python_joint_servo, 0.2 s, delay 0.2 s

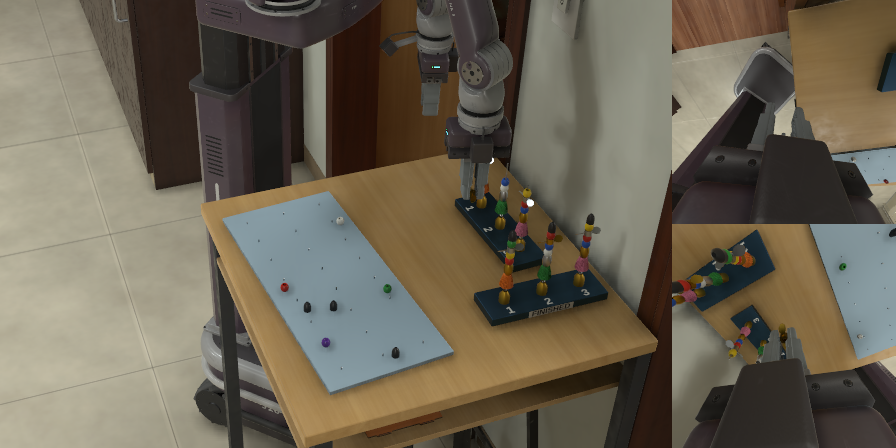R joints 13 43 24 90 -1 23 47, 459 -287 968, 0 -1 -100, -86 -51 0, 11. L joints -40 22 65 93 4 1 64, 256 23 907, -1 1 -100, 48 -88 -1, 26. Torso joints 856. Camera 889 -1619 1937, -36 71 -60, 89 46 1
right.servo_j([0.235, 0.749, 0.416, 1.565, -0.018, 0.405, 0.816])
right.gripper.move(0.011)
left.servo_j([-0.700, 0.381, 1.132, 1.618, 0.077, 0.020, 1.120])
left.gripper.move(0.026)
torso.move(0.856)

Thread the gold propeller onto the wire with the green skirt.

right.servo_j([0.039, 0.682, 0.398, 1.592, 0.007, 0.464, 0.713])
right.gripper.move(0.008)
